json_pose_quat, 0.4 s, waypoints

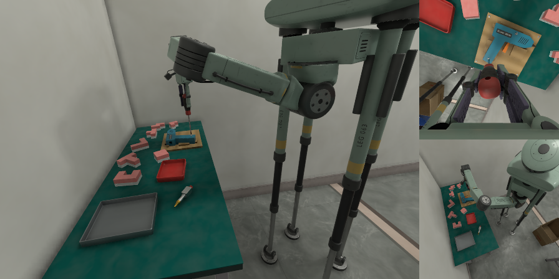R 344 -498 217, 0 0 -100, -24 -97 0, 32. Base. Camera 828 260 414, -57 -72 -41, -76 65 -7
{"arm": {"position": [0.344, -0.498, 0.217], "rotation": [0.000, -0.993, 0.120, 0.001], "gripper": 0.032}, "base": [0.000, 0.000, 0.000]}

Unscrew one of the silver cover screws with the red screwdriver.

{"arm": {"position": [0.343, -0.497, 0.217], "rotation": [0.001, -0.817, 0.577, 0.001], "gripper": 0.023}}
